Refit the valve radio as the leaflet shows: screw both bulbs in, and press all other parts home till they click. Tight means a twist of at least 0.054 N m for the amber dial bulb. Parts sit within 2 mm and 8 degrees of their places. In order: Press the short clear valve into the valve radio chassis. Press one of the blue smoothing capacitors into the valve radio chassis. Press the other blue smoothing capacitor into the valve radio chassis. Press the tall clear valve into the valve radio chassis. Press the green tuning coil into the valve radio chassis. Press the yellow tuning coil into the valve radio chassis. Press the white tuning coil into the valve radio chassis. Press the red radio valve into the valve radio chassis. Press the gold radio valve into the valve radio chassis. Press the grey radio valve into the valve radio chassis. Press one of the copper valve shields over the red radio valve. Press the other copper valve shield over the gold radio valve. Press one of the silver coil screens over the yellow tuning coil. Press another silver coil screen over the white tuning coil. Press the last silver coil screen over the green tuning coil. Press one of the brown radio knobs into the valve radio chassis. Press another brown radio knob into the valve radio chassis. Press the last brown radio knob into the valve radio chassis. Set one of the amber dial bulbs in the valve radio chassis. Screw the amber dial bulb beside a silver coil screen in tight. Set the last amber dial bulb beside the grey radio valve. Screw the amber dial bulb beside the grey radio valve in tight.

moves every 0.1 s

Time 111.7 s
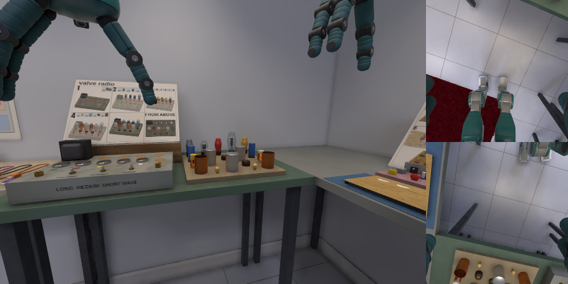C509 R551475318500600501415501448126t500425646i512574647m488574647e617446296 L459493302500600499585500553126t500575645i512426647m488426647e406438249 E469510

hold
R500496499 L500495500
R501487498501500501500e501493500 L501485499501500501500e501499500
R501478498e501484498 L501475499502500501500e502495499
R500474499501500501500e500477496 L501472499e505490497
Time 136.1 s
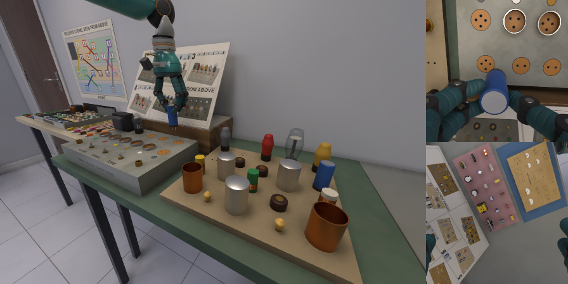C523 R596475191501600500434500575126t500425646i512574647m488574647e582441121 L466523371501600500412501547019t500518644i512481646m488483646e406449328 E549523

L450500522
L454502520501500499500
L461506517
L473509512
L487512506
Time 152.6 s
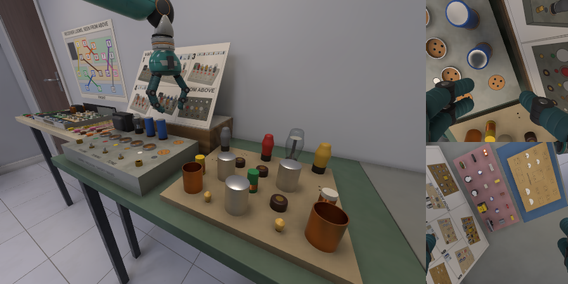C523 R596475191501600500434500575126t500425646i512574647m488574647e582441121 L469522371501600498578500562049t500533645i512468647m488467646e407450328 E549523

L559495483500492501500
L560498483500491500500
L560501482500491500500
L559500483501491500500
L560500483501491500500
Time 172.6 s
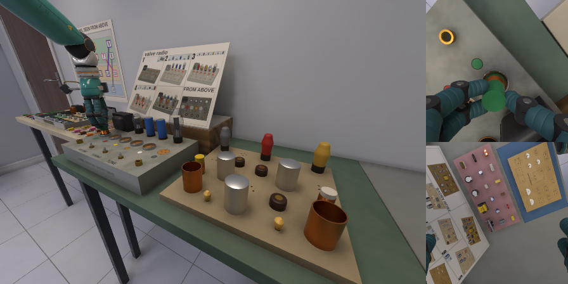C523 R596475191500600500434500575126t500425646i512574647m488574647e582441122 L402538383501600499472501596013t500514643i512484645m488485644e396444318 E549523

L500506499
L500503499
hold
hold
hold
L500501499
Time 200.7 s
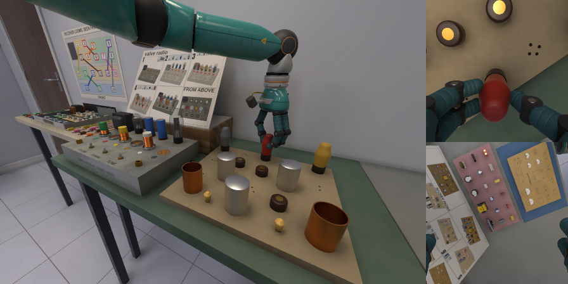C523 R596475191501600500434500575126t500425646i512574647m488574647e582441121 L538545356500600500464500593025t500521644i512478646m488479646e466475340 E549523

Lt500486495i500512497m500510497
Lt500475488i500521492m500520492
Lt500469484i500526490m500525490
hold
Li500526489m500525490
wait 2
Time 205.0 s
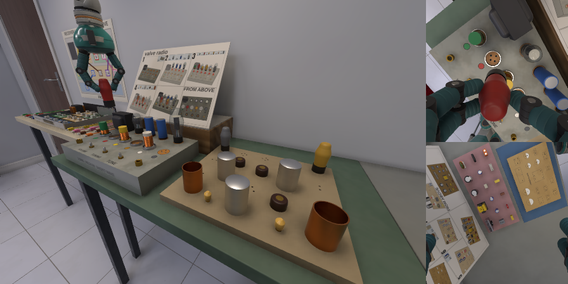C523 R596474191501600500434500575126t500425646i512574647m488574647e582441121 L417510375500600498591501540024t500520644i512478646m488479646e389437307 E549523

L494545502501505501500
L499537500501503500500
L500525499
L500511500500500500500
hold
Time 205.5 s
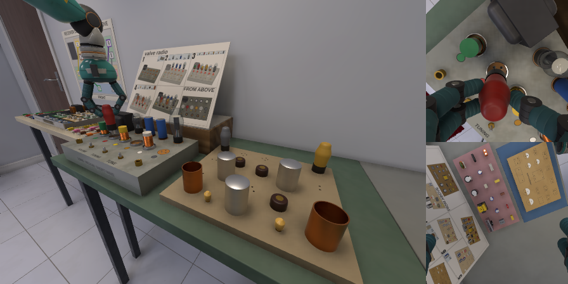C523 R596474191501600500434500575126t500425646i512574647m488574647e582441121 L415527375499600498593501536024t500520644i512478646m488479646e391439311 E549523

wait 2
L500500500
hold
L500503500
L500505501
L500507501
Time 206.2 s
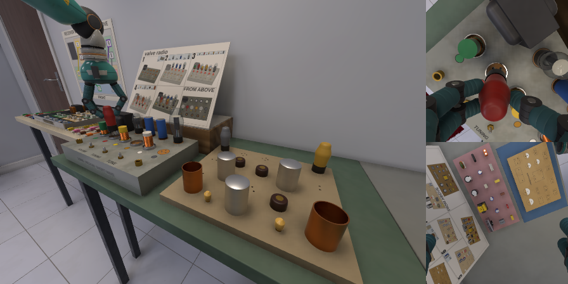C523 R596474191501600500434500575126t500425646i512574647m488574647e582441121 L415528375499600499593501536024t500520644i512478646m488479646e392440311 E549523

L500508501
L500509500
L500509500
L500508500
L500508500
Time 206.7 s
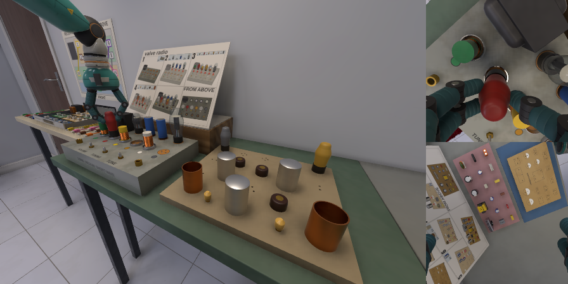C523 R596474191501600500434500575126t500425646i512574647m488574647e582441121 L415532375499600498593501536024t500520644i512478646m488479646e393441313 E549523

L500509500
L500509500t500471486i500527489
L500511500
L500514500
L499515500t500470484i500525490m500524491
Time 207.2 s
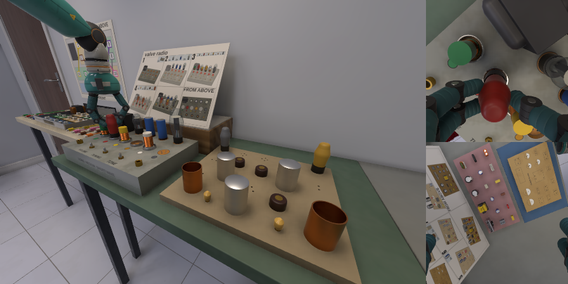C523 R596475191501600500434500575126t500425646i512574647m488574647e581441122 L415535376499600499593501536024t500520644i512478646m488479645e393441314 E549523

L499515500
L499513500
L499511500
L499507500
L499503500
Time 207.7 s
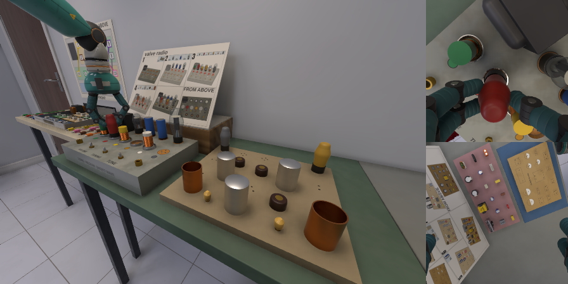C523 R596475191500600500434500575126t500425646i512574647m488574647e582441122 L415535376499600499593501536024t500520644i512478646m488479645e393441314 E549523

L499503500
L500503500
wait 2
L499500500
L499498500
hold
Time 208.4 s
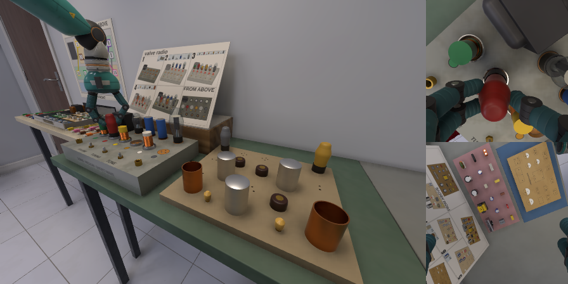C523 R596474191501600500434500575126t500425646i512574647m488574647e582441121 L415534375499600498593502536024t500520644i512478646m488479646e393441313 E549523

hold
Lt500476489i500519493m500518493
Lt500492497i500507498m500506498
Lt500501500i500499500m500499500
Lt500502500i500498500m500498500
L499499500t500502500i500497500m500497500
L499497500t500503500i500496500m500496500
L500490500e496501496
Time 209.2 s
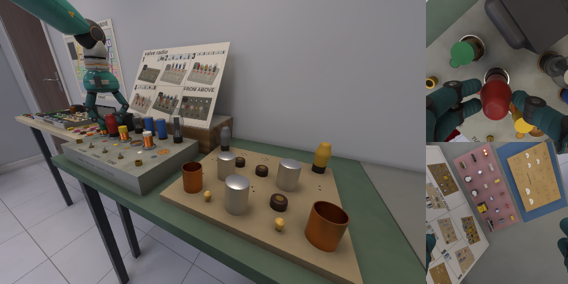C523 R596474191501600500434500575126t500425646i512574647m488574647e582441121 L414533375499600499593501536031t500524644i512475646m488476646e393441313 E549523

L502481500t500503500i500497500m500496500
L505470499t500503500i500497500m500497500
L509462497t500504500m500497500
L524467493t500503501
L541477490500501500500m500498501
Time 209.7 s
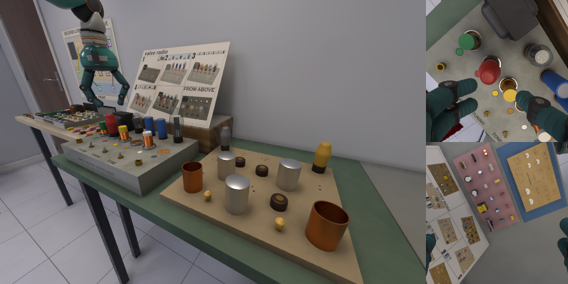C523 R596474191501600500434500575126t500425646i512574647m488574647e582441121 L420518374499600499593501536040t500529645i512471646m488472646e390438309 E549523

L552488488
L558496487499502500500t500501500
L560501486
L560503486500502500500
L560503486500502499500
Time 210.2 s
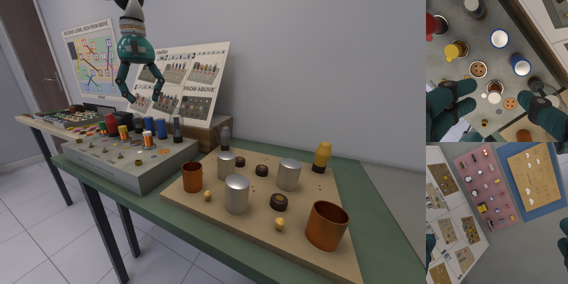C523 R596474191501600500434500575126t500425646i512574647m488574647e582441121 L448515368499600499594502533042t500530645i512471646m488470647e397442318 E549523

L561503486500502499500
L560503486500503500500
L559503486e535513525
L560502486500502499500
L560501486501503499500
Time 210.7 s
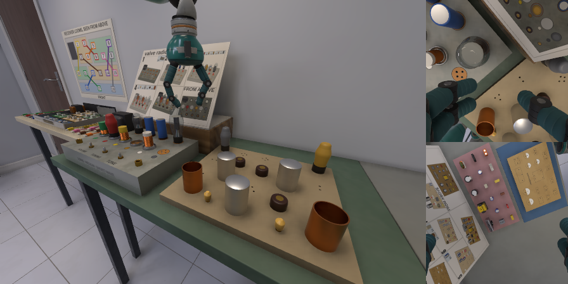C523 R596474191501600500434500575126t500425646i512574647m488574647e582441121 L481516360499600499596501529043t500531645i512471646m488470647e416450333 E549523

L559504485
L559503486500502499500
L560502486500503499500
L560502485
L560503485500502500500
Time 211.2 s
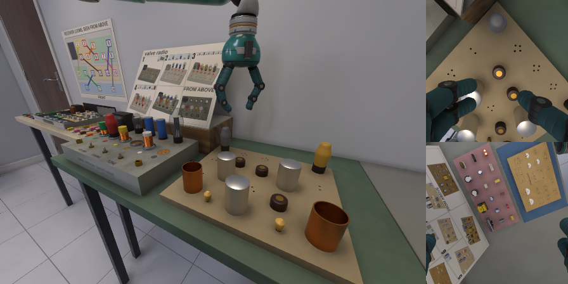C523 R596474191501600500434501575126t500425646i512574647m488574647e582441121 L518518351500600499597501525043t500531645i512471646m488470647e444457341 E549523

L560503486500503500500
L560503486e558504493
L559503486501502499500
L559505486501502499500
L557510486
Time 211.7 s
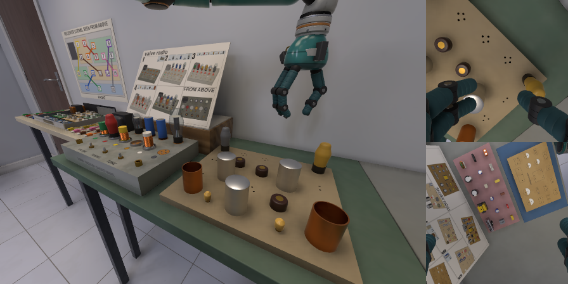C523 R596475191501600500434501575126t500425646i512574647m488574647e582441121 L551520344499600500598501520043t500531645i512471646m488470647e477461336 E549523

L550518488500501499500
L539526491
L521527496501501499500
L507522499
L501512501
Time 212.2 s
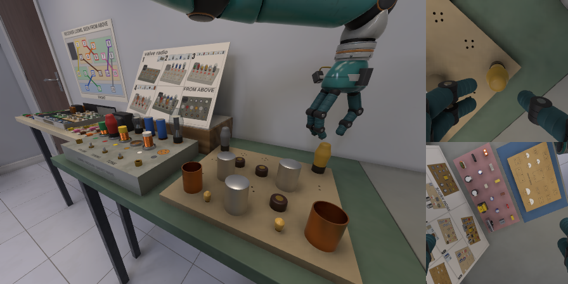C523 R596475191501600500434500575126t500425646i512574647m488574647e582441121 L568532340500600500598500519043t500531645i512471646m488470647e495468327 E549523

hold
L500500500
hold
L500501500
L501504500
L501509500
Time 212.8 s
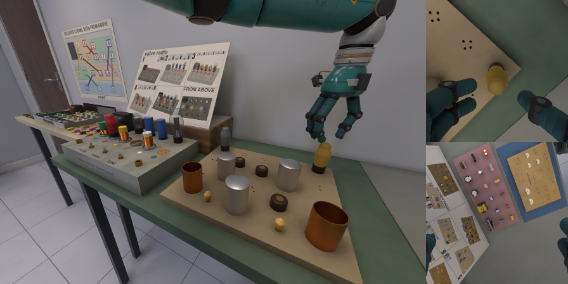C523 R596475191501600500434500575126t500425646i512574647m488574647e582441121 L569533340500600500598500519043t500531645i512471646m488470647e495469327 E549523

L501513501
L501516501t500497500i500502500m500503499
L501517500t500495499i500504500m500505499
L500517500t500497500i500503500m500504500
L500514500t500495499i500504499m500504499
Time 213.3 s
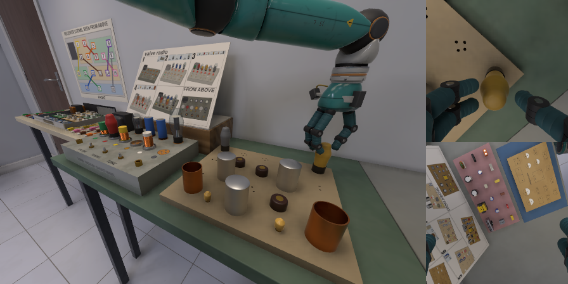C523 R596475191501600500434500575126t500425646i512574647m488574647e582441121 L569542340500600500598500519036t500527645i512474646m488474646e496474326 E549523

L500510500t500486496i500511497m500511497
L500505500t500497500i500503500m500503500
Lt500491498i500507499m500507499
Lt500499501i500501501m500501501
Lt500485495i500511497m500511497
Lt500474488i500520493m500520493
Lt500470485i500523491m500523491
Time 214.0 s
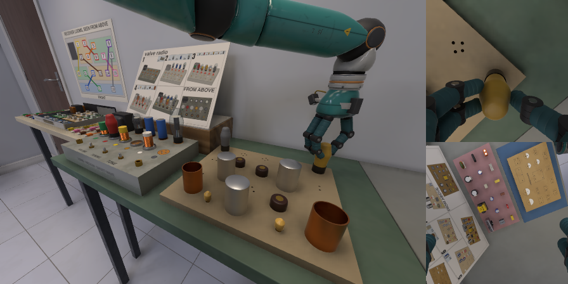C523 R596475191501600500434500575126t500425646i512574647m488574647e582441121 L569544340500600500598500519024t500520644i512479646m488479646e496475326 E549523

Lt500470484i500524490m500524490
Lt500471485
hold
hold
L500491500
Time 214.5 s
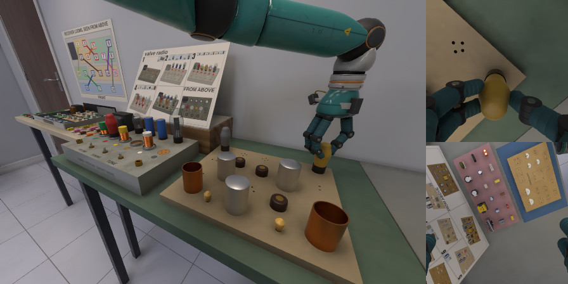C523 R596475191501600500434500575126t500425646i512574647m488574647e582441121 L569544340500600500598500519023t500519644i512479645m488479646e496475326 E549523

L500478500
L500462500
L500455499
L500461497
L501475495
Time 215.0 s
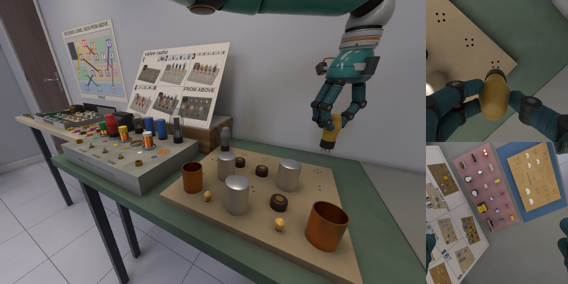C523 R596475191501600500434500575126t500425646i512574647m488574647e582441121 L569525339500600500598499519023t500519644i512479645m488479646e495465327 E549523

L501488497
hold
hold
L488498502
L475495504
